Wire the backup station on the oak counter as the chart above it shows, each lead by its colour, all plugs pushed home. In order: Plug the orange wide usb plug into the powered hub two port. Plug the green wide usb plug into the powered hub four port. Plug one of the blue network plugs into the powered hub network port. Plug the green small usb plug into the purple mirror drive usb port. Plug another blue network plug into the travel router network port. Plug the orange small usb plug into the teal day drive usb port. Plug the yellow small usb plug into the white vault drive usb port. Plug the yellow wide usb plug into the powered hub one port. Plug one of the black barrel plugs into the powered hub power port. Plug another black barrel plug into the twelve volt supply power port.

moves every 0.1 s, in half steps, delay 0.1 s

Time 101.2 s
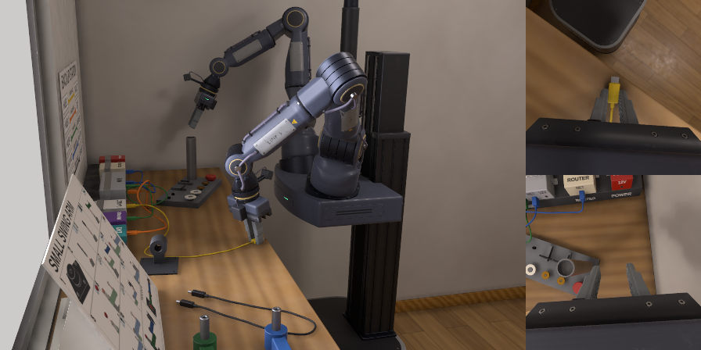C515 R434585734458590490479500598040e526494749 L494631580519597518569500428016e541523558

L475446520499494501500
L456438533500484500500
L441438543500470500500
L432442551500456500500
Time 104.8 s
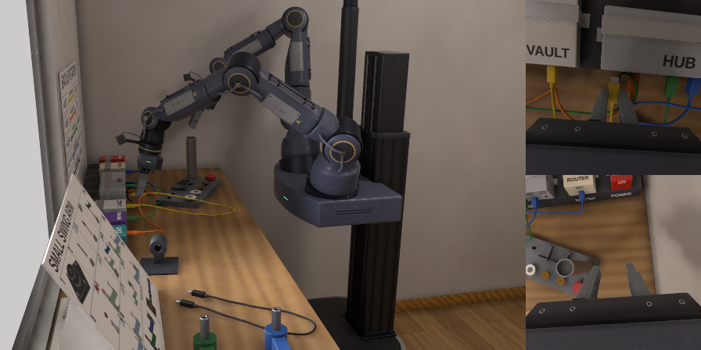C515 R434585735458590490479500598040e527493749 L406620638475597494477500597016e484527613

L494498497499500501500
L489498494
L490498496
L494498497
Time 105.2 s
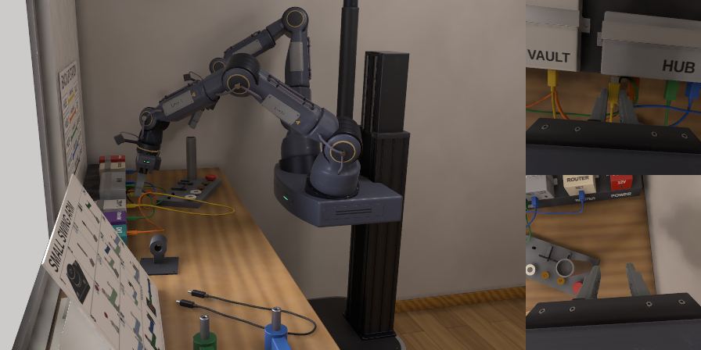C515 R434585735458590490479500598040e527493749 L404620638475597494477500597016e483528613

L497500497
L496500499
L494498497
L493498496
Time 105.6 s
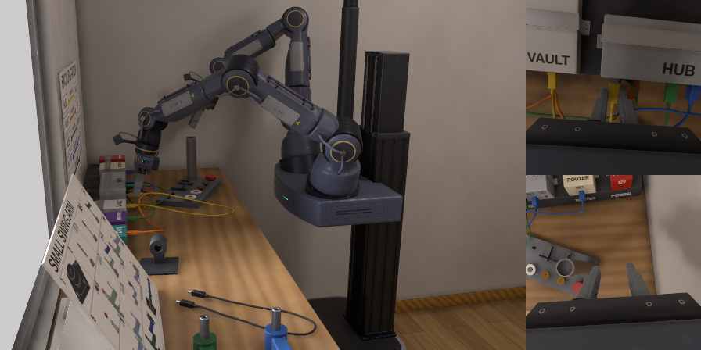C515 R434585735457590490479500598040e527493749 L403620638475597494477500597016e483529614

L494498497
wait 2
L492498497
L487498496
L486498494499500504500
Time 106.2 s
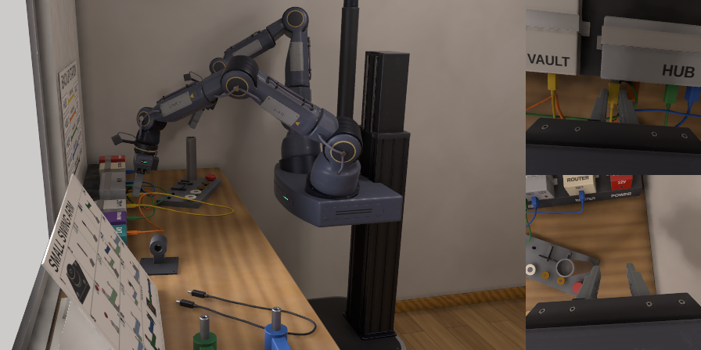C515 R434585735457590490479500598040e527493749 L403620638476597494477500597016e482529614

L483498494
L482498493
L483498494500502506500
hold
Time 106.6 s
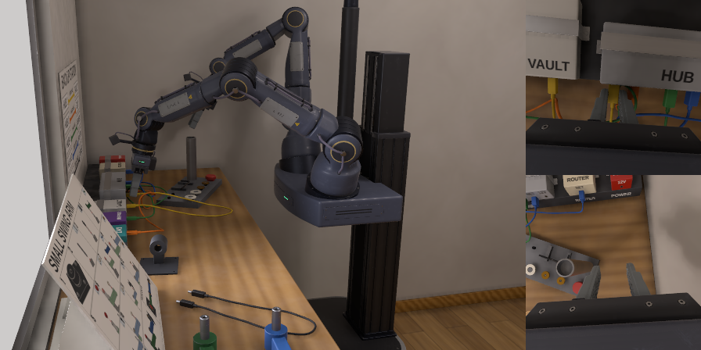C515 R434585735457590490479500598040e526494749 L401620637476597493477501597016e482530614

L486498494
L494498497
L501498499500500503500
hold
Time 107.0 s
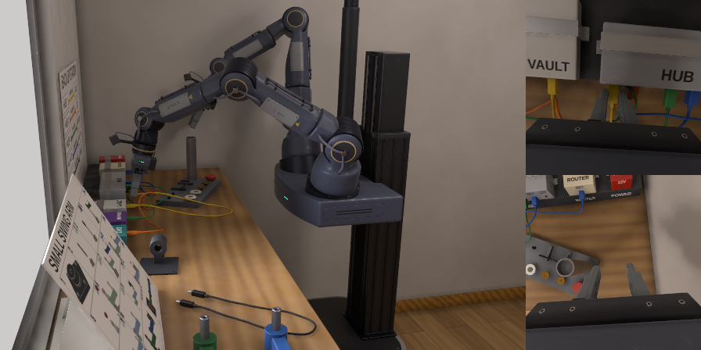C515 R434585735458590490479500598040e526494749 L401620637475597493477501597016e482530614

L501498499
L501498499
hold
L501498499500500500510
L501498499500500500504
hold
